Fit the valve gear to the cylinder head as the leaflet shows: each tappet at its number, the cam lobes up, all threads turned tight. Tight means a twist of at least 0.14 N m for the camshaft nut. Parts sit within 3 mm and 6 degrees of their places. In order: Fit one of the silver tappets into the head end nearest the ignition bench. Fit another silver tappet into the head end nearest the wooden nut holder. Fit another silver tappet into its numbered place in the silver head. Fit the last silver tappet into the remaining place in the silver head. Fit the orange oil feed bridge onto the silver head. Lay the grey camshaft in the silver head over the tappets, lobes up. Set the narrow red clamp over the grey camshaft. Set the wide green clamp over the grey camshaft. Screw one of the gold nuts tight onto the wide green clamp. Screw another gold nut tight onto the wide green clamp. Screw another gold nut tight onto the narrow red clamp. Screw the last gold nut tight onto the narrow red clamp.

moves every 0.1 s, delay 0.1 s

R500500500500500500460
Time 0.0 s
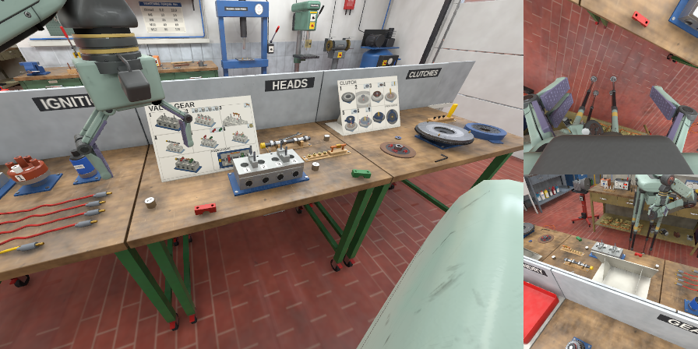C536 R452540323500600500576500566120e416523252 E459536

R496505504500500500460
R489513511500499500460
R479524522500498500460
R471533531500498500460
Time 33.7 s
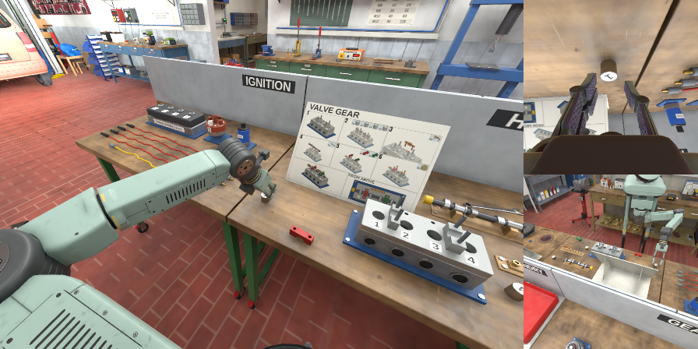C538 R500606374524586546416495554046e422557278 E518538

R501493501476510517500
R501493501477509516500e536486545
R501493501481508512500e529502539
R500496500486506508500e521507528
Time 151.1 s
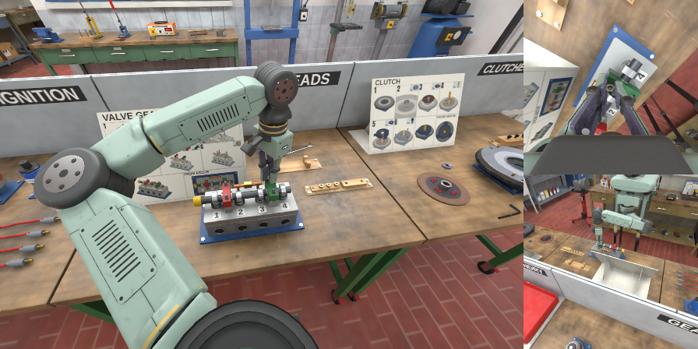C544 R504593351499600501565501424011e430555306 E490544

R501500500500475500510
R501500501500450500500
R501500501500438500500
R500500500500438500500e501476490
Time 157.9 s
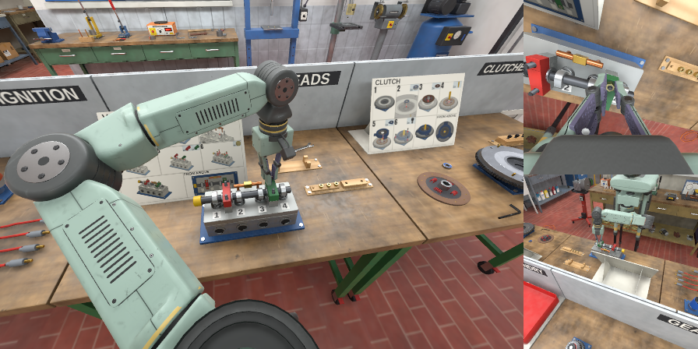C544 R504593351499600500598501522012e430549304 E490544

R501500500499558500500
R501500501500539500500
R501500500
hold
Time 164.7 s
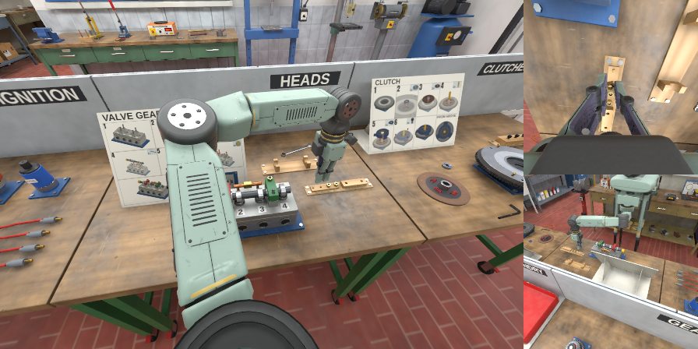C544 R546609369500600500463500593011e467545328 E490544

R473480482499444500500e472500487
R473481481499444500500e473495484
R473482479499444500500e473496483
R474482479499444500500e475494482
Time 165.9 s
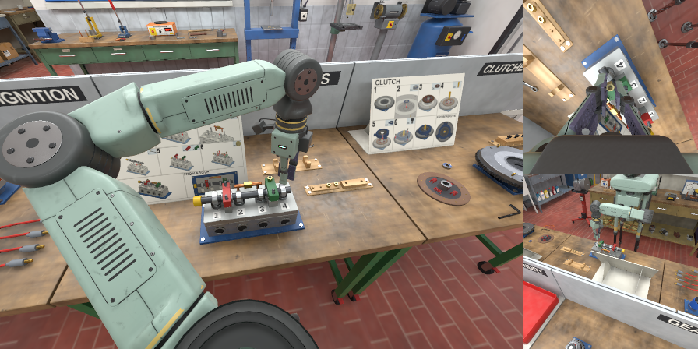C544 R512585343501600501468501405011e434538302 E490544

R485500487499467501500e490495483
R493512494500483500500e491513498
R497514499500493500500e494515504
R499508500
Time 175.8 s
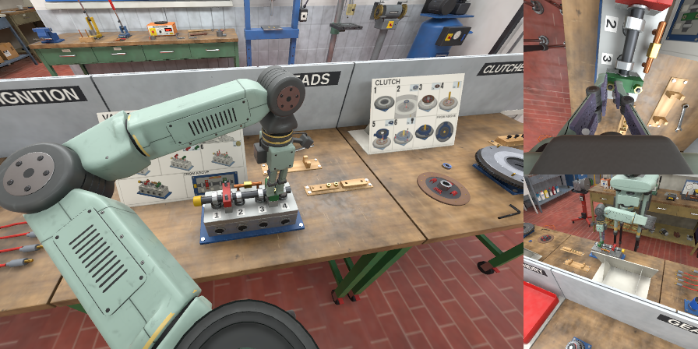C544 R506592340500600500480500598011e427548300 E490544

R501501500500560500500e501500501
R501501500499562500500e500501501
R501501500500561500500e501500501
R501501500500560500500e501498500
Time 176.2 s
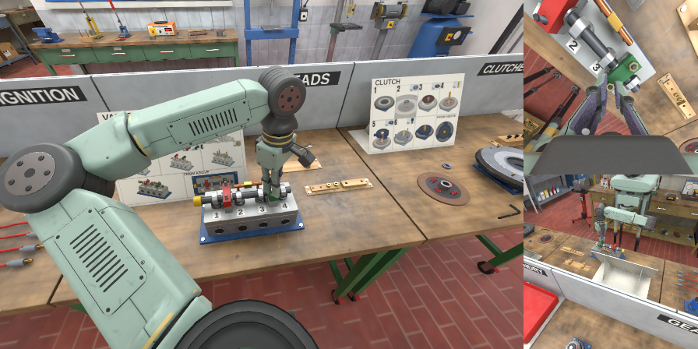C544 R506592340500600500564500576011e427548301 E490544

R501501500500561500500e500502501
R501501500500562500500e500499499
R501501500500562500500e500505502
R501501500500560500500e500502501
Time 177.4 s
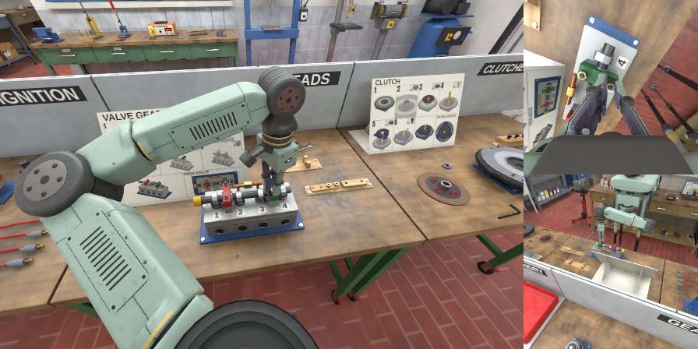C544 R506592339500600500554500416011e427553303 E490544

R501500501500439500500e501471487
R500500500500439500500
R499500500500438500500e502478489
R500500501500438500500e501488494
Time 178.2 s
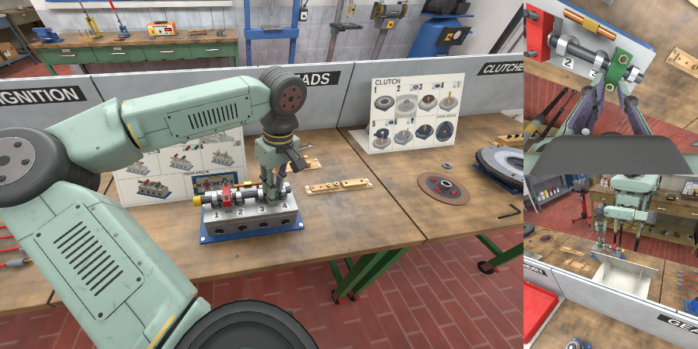C544 R506592340499600500577501564022e428540297 E490544

R499500500500439500500e500499499
R499500500500437500500e499501499
R499500500500439500500e499501499
R500500500500439500500e499498498
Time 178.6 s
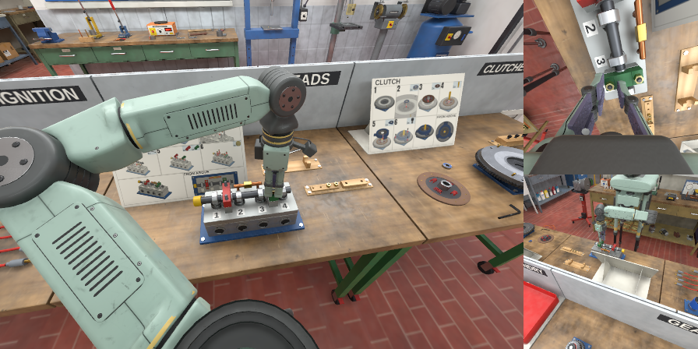C544 R506592340500600499487501599022e428540297 E490544

R500500500500438500500e499498498
R499500500500438500500e498500498
R499500500500438500500e498501498
R500500499501439500500e499501499
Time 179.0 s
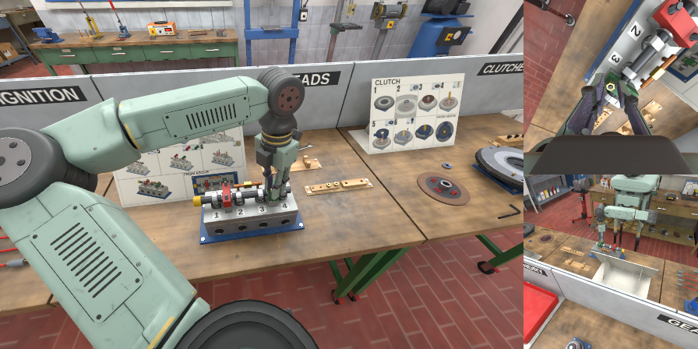C544 R506592340500600499420501561022e427540296 E490544

R500500499500439500500e500498498
R500500499500438500500e500500500
R500500500500438500500e499504502
R501500500500438500500e500499500
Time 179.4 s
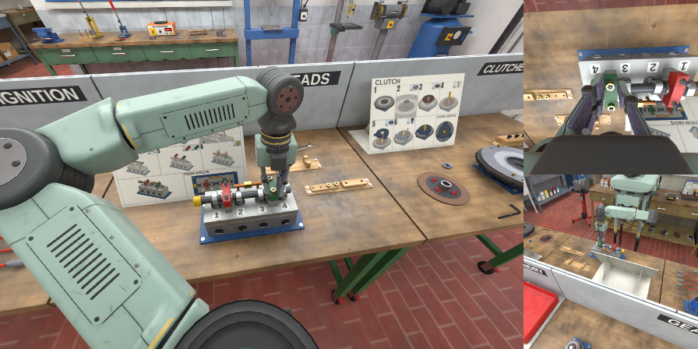C544 R506592340501600500403501476022e427540295 E490544

R500500500500437500500e501499500
R500500499500437500500e501496498
R501500499500439500500e501496499
R501500500500443500500e503489496
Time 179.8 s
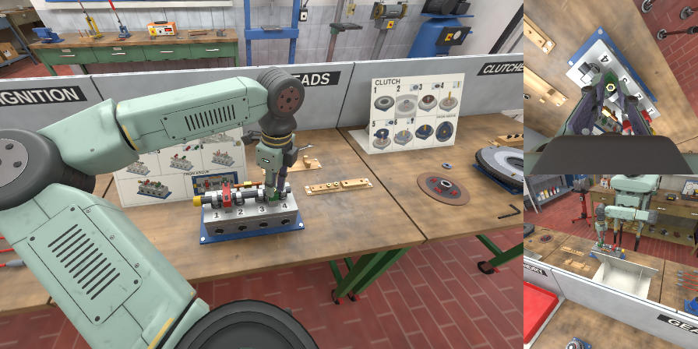C544 R506592339500600501458501409022e427539295 E490544

R501500500500462500500
hold
hold
hold
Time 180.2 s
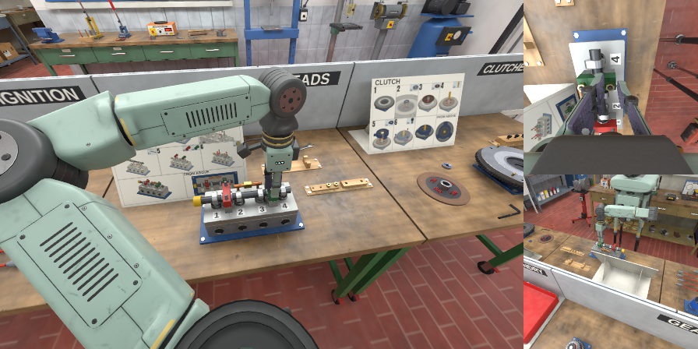C544 R506592339500600501512501401022e428536294 E490544

R500500500500504500478
R500500500500511500500
R500500500500530500500
R499500500500549500500
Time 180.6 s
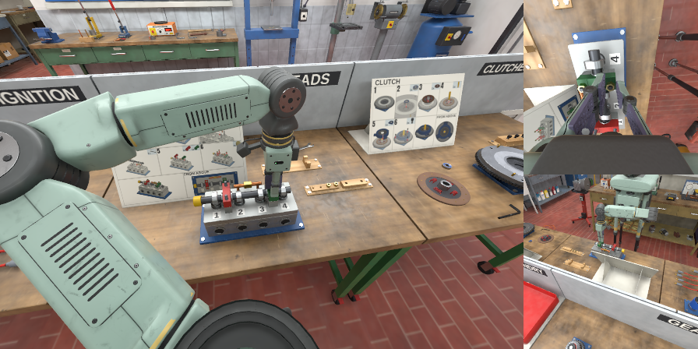C544 R506592339500600501500501400013e428538295 E490544

R500500500500560500500e496531515
R500500500500561500500
R500500500500561500500e499514506
R500500500500561500500e500505502
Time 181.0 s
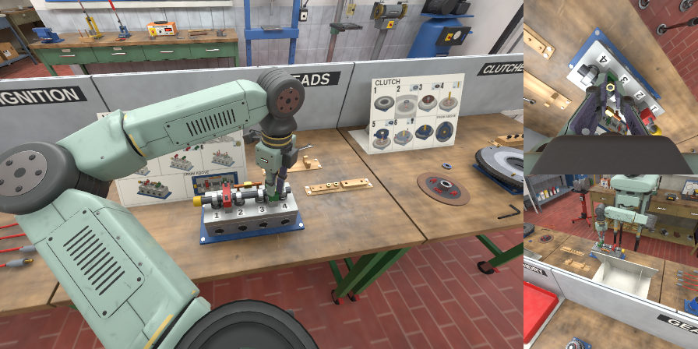C544 R506592339500600500433500426011e426548299 E490544

R500500501500561500500e500501500
R500500501500560500500e500500500
R500500501500560500500e500502501
R500500501500562500500e501498500
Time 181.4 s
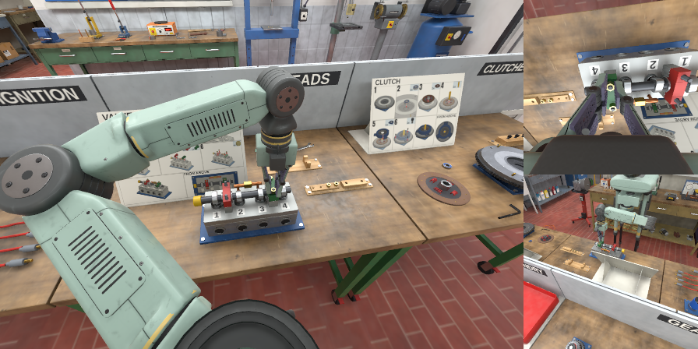C544 R506592340500600500401500515011e426549300 E490544

R501500501500562500500e501500501
R501500501500560500500e501499501
R501500501500560500500e501499501
R501500501500562500500e501499501
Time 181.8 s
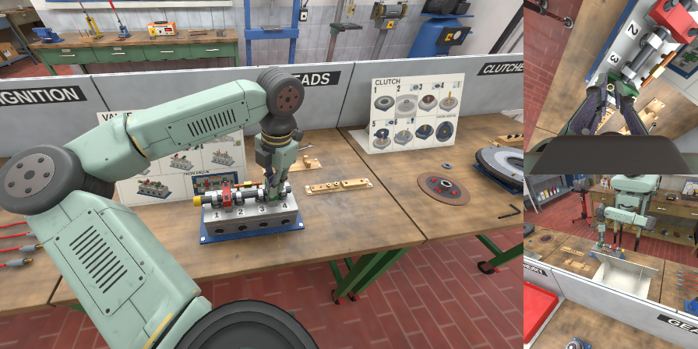C544 R506592340500600500440500580011e427549300 E490544

R501500501500561500500e501498500
R501500501500561500500e501501502
R501500500500562500500e502498501
R501500500500562500500e501499501
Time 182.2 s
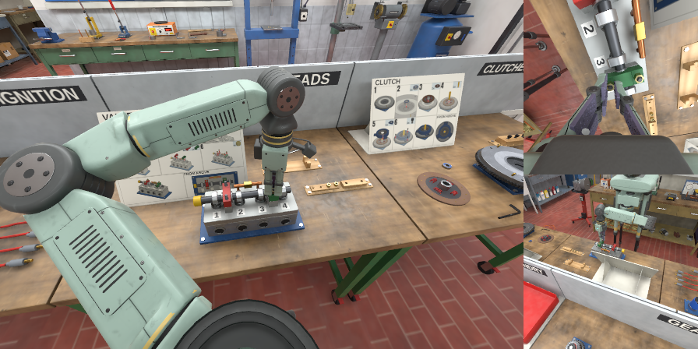C544 R506592340500600500536500593011e427549301 E490544

R501500500500560500500e502499501
R501500500500562500500e501498500
R501500500500561500500e501501501
R501500500500560500500e501498500
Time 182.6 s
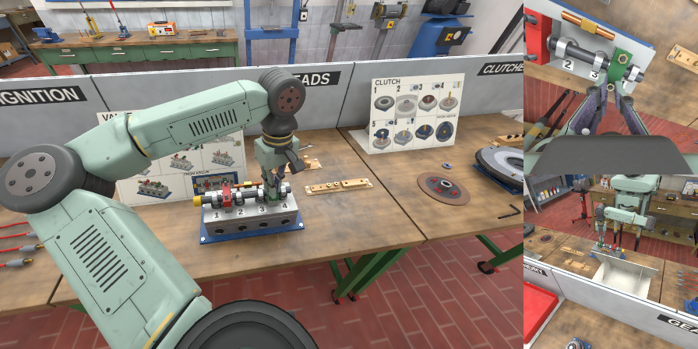C544 R506592340500600500591500542011e427548300 E490544

R501500500500560500500e500503502
R501500500500561500500e500500500
R500500500500562500500e501506503
R500500500500556500500
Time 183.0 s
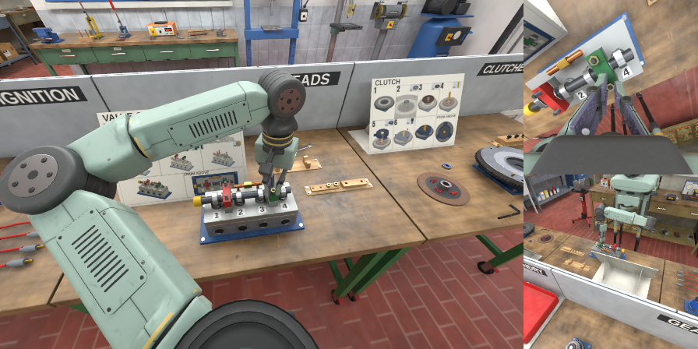C544 R506592339500600500590500456011e427549301 E490544

R500500500500536500500
R501500500500514500500
hold
hold
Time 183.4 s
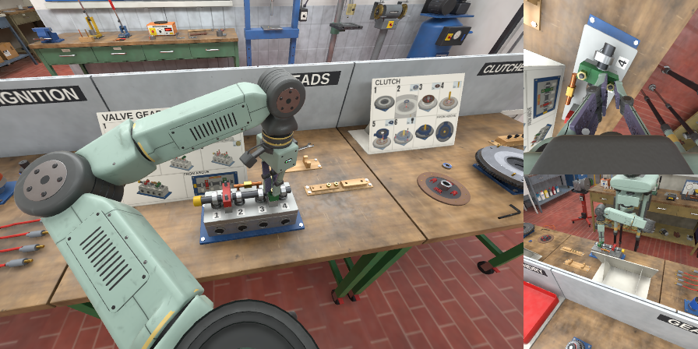C544 R506592339500600500554500416011e427554303 E490544

R501500500500475500510
R501500500500450500500e500476490
R501500500500438500500
R500500501500438500500
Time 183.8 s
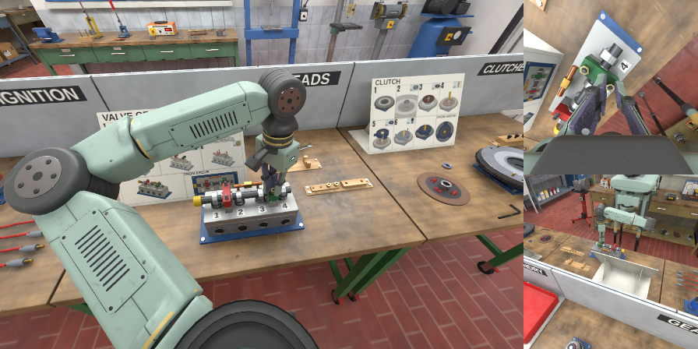C544 R507592339500600500579500439016e427549301 E490544

R500500501500438500500e501479489
R499500501500439500500e501487493
R500500500500438500500e500497498
R500500500501438500500e499502500
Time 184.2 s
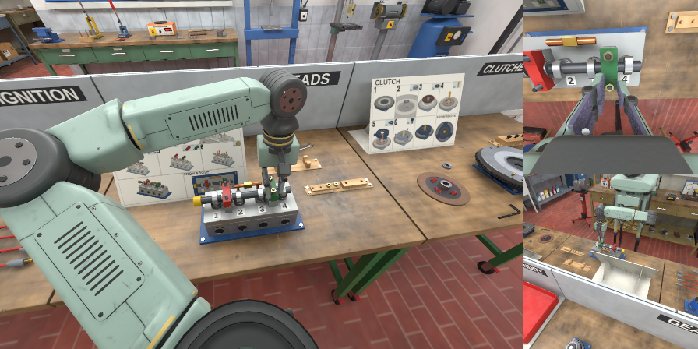C544 R506592340499600499597501524021e428540297 E490544

R500500501501439500500e499502500
R499500501500438500500e499501499
R499500500500437500500e500499499
R499500500500438500500e499501500
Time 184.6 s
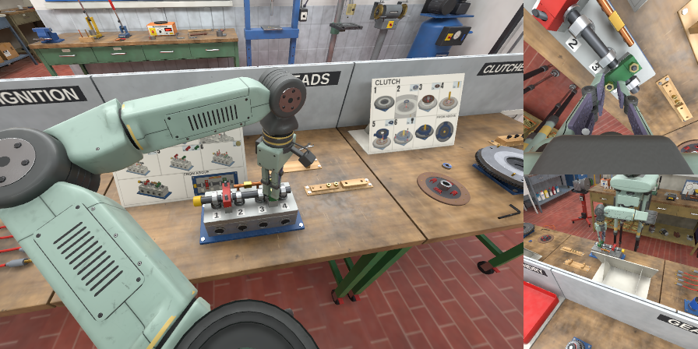C544 R506592340500600500542500591021e428540297 E490544

R500499500500438500500e499500499
R500500500500438500500e499498498
R499500500500438500500e499500498
R499500499500438500500e499500498
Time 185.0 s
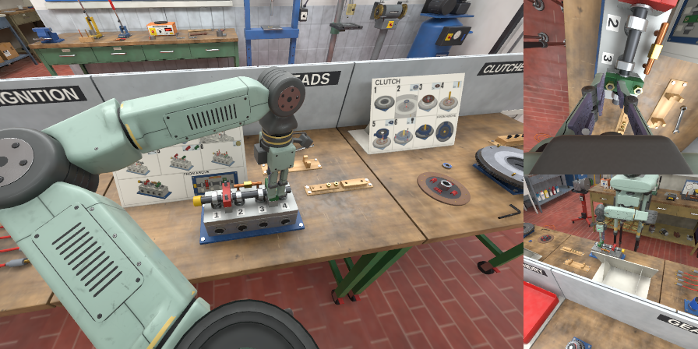C544 R506592340500600499456501590021e428540296 E490544

R499500499500438500500e499501499
R500500500500437500500e499500499
R500500500500438500500e500498499
R500500499500439500500e500500500
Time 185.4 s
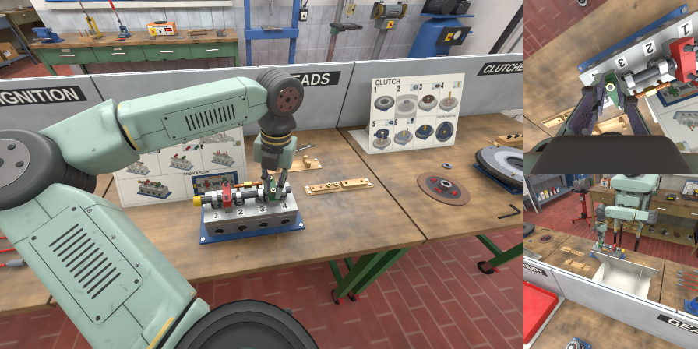C544 R506592340501600500402501521021e427540296 E490544

R500500499500438500500e501499500
R500500499500438500500e501498499
R501500500500438500500e500501501
R501500500500437500500e501499500
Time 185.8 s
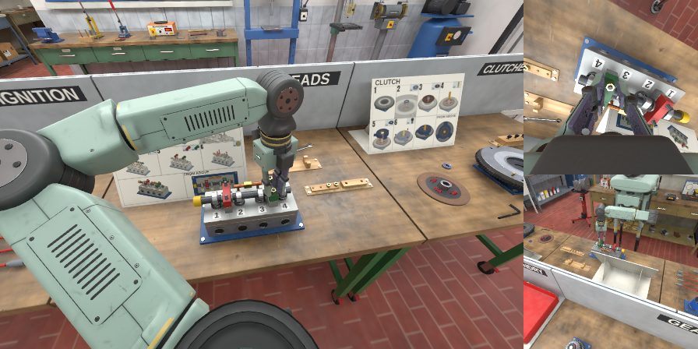C544 R506592339501600500422501437021e427540295 E490544

R501500500500438500500e501498500
R500500500500442500500
R500500500500463500500e503488495
hold
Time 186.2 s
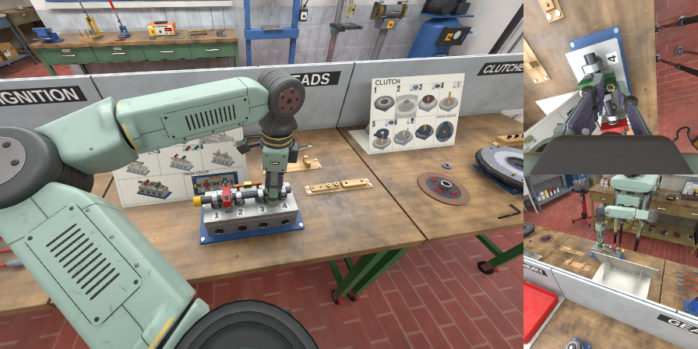C544 R506592339500600501499501400021e428538295 E490544

R500500500500497500500
hold
hold
R500500500500505500479
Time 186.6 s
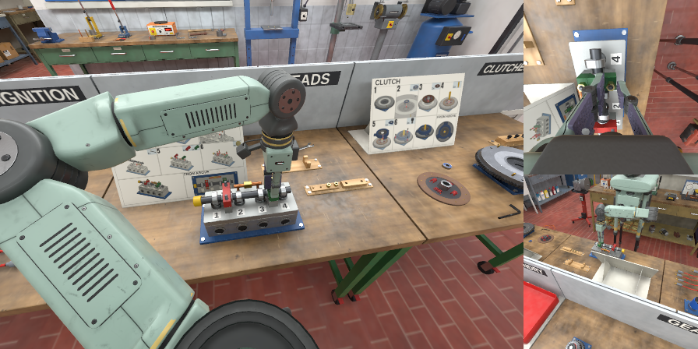C544 R506592339500600501512501401021e428536294 E490544

R500500500500512500500
R500500500500530500500
R500500500500549500500e496527513
R500500501500559500500
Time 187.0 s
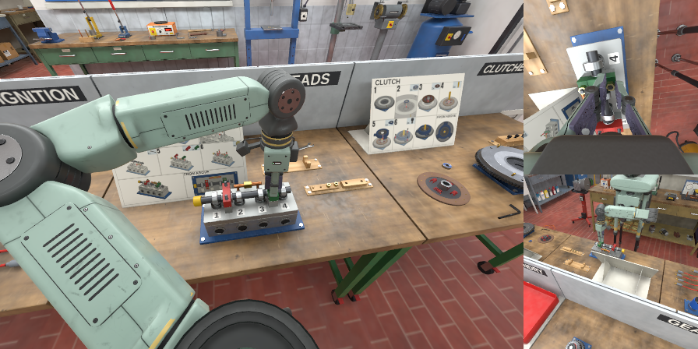C544 R506592339500600501492501400013e427539295 E490544

R500500501500560500500
R500500501500561500500e499513506
R500500501500562500500e500504502
R500500501500562500500e500500500
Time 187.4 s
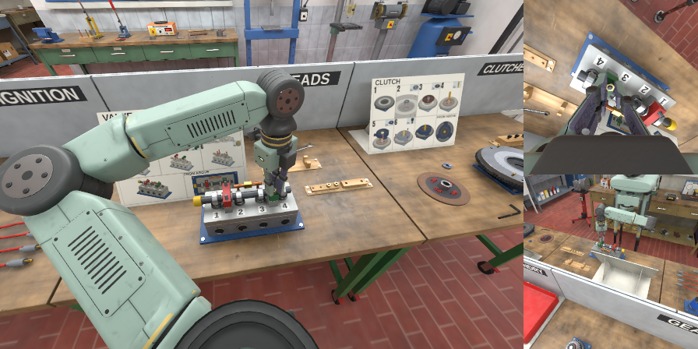C544 R506592339500600500412500452012e426549300 E490544

R500500501500560500500e500500500
R500500501500562500500e500502501
R501500501500561500500e500498500
R501500501500561500500e500501501
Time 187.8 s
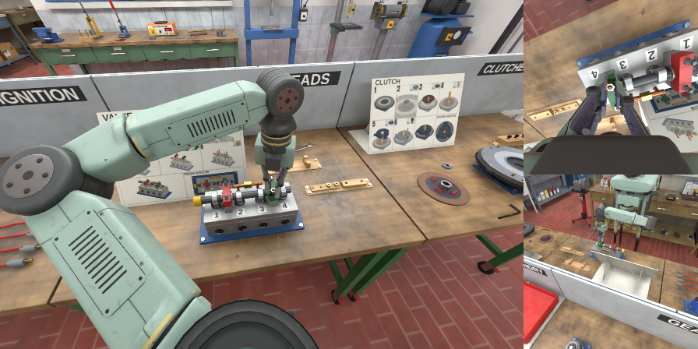C544 R506592340500600500404500527011e426549300 E490544

R501500501500561500500e500499500
R501500501500561500500e501498500
R501500500500560500500e501500501
R501500500500560500500e501498500
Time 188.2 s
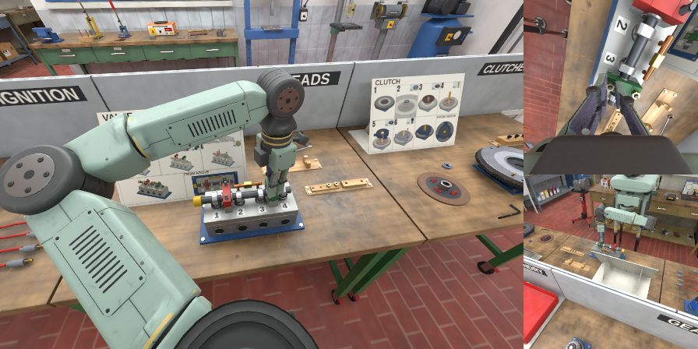C544 R506592340500600500460500592011e427549300 E490544

R501500500499562500500e501501502
R501500500499561500500e501498501
R501500500500561500500e501500501
R501500500500562500500e501498500
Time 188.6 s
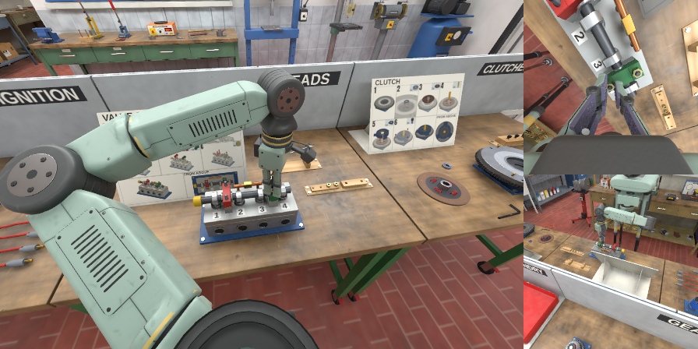C544 R506592340500600500545500589011e427549301 E490544

R501500500500562500500e501503502
R501500500500561500500e500502501
R501500500500561500500e500499500
R500500500500561500500e500500500
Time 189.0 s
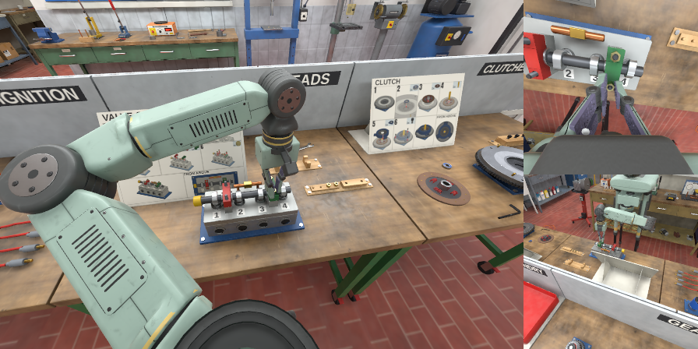C544 R506592340500600500598500521011e427549301 E490544

R500500500500562500500e499502500
R500500500500561500500e500505502
R500500500500556500500
R500500500500537500500
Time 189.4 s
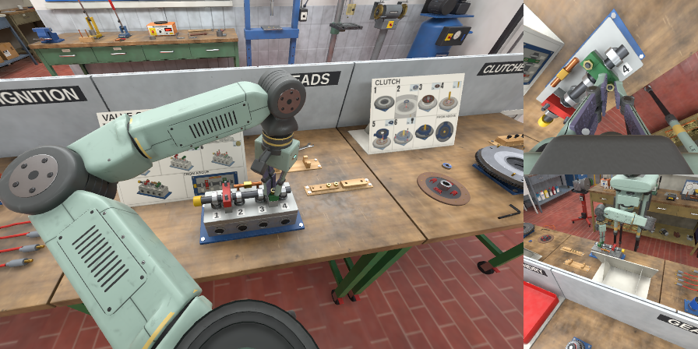C544 R506592339500600500578500438011e427550301 E490544

hold
R500500500500502500500
hold
R500500500500496500510
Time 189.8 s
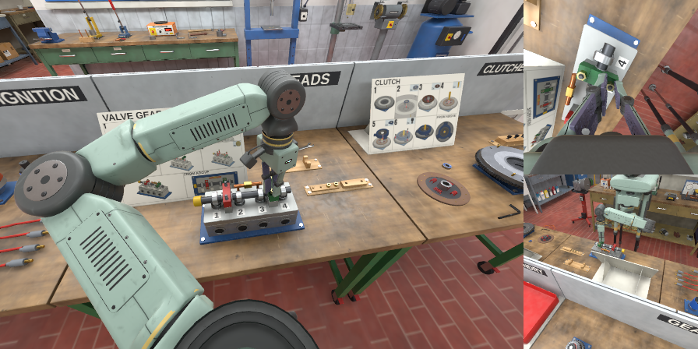C544 R506593339500600500554500416011e427554303 E490544

R500500500500475500500
R501500501500452500500e500477490
R501500501500440500500
R500500500500438500500
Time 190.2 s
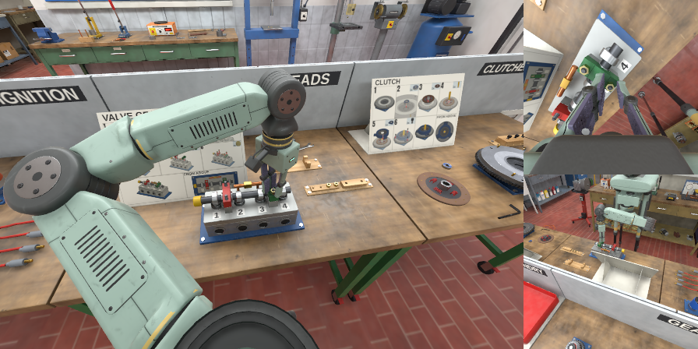C544 R506593339500600500579500439022e427549301 E490544

R500500500500439500500e501479489
R500500501501438500500e501488494
R500500501501438500500e499501500
R499500500500438500500e498501499
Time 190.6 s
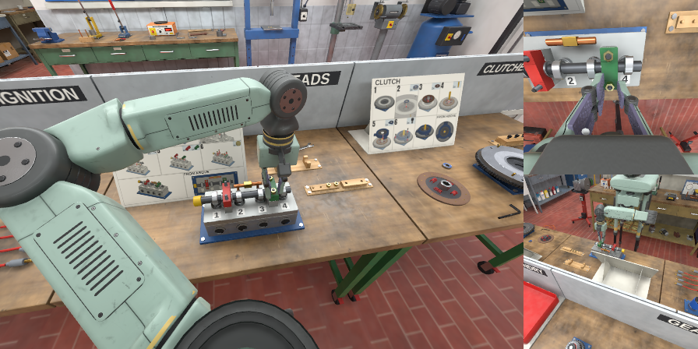C544 R507592340499600500597501524022e428540297 E490544

R500500500500437499500e500499499
R500500500500437500500e500499499
R499500500500438500500e500499499
R499500501500438500500e499502500
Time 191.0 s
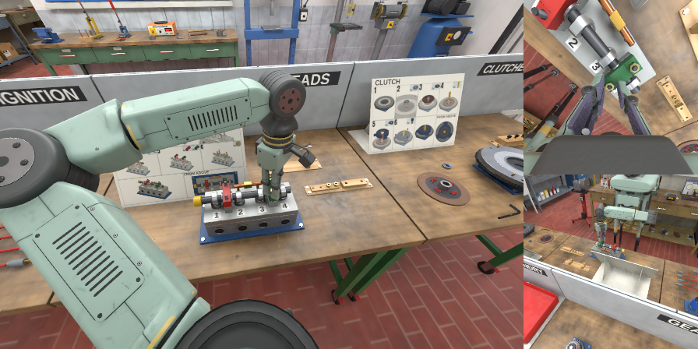C544 R506593340500600500542501591021e428540297 E490544

R499500500500438500500e499501499
R500500500500438500500e499499498
R499500500500437500500e499502500
R499500500500437500500e499500499
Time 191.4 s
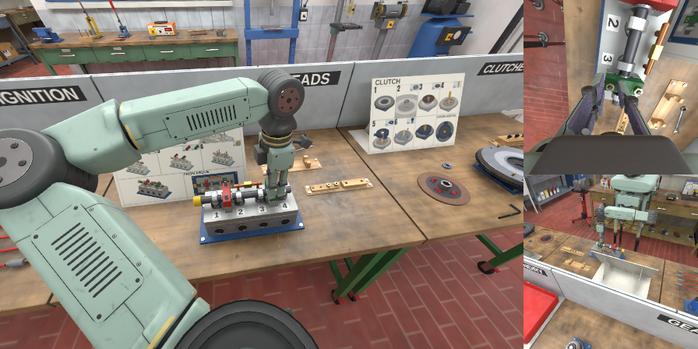C544 R506592340500600499455501590021e427540296 E490544

R500500499500437500500e499498498
R500500499500443500500e500496497
R500500499500462500500e500499499
R500500500
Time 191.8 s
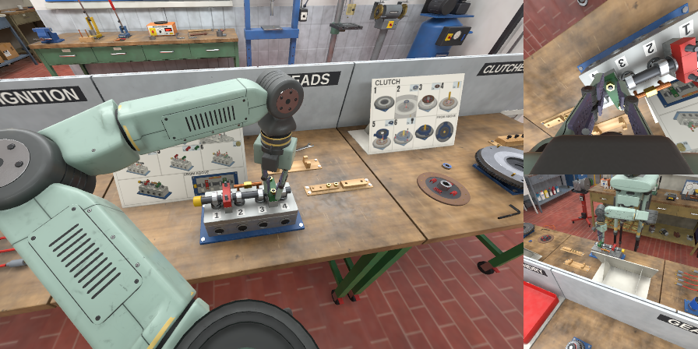C544 R506593340501600500403501522021e427540296 E490544

R500500500500498500500
hold
R500500500500501500478
R500500500500504500500
R500500500500511500500
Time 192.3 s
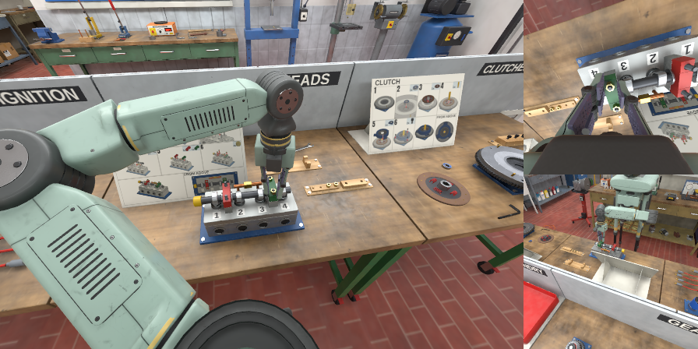C544 R506593339501600500400501510021e427540295 E490544

R500500501500530500500
R500500501500549500500
R500500501500558500500
R501500501500561500500e500514508
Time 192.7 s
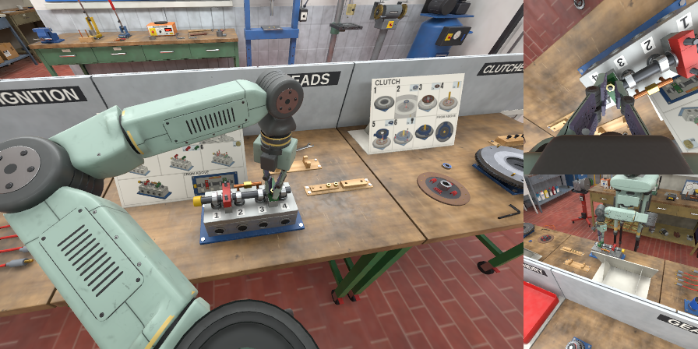C544 R506593340501600499412501548012e427545298 E490544

R501500501500561500500e500507504
R501500501500560500500e500499500
R501500501500560500500e500499500
R501500501500560500500e500501501
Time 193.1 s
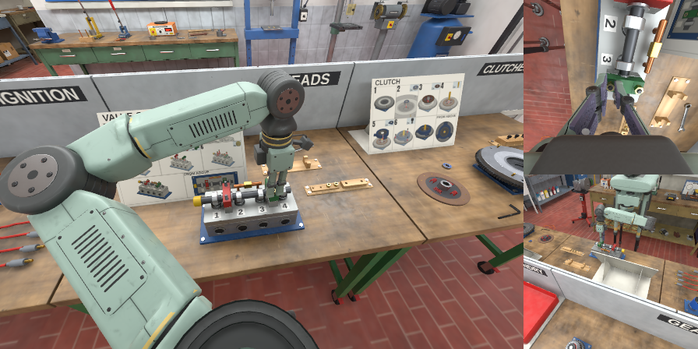C544 R506593340500600499493501600012e427549301 E490544

R501500501500561500500e500497499
R501500500500561500500e500501501
R501500500500560500500e500501501
R501500500500561500500e501503502
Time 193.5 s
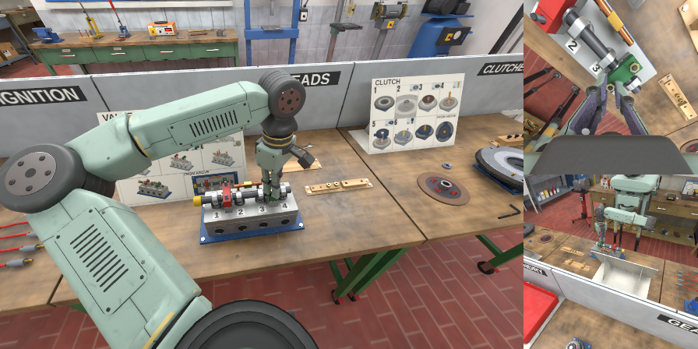C544 R506593340499600500572501569011e427550301 E490544

R501500500500561500500e500498499
R501500500500562500500e501499500
R500500500500562500500e500498499
R500500500500563500500
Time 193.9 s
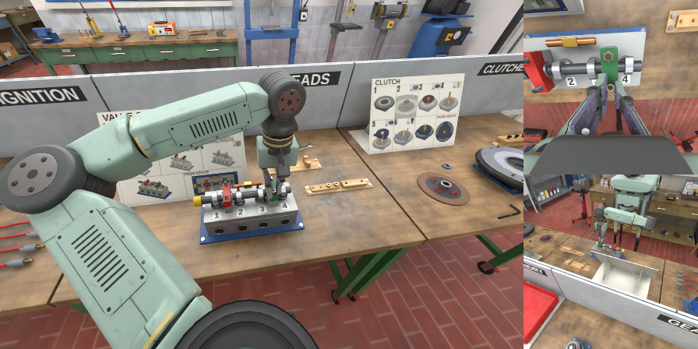C544 R506593339499600500599501489011e427549301 E490544

R500500501500562500500
R501500501500559500500e501523510
R500500500500537500500
R500500500500516500500
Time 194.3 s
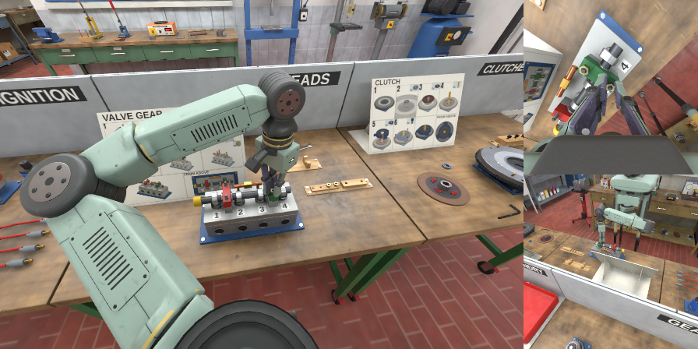C544 R506593339500600500565500424012e427556303 E490544

hold
hold
R501500500500479500510
R501500500500458500500
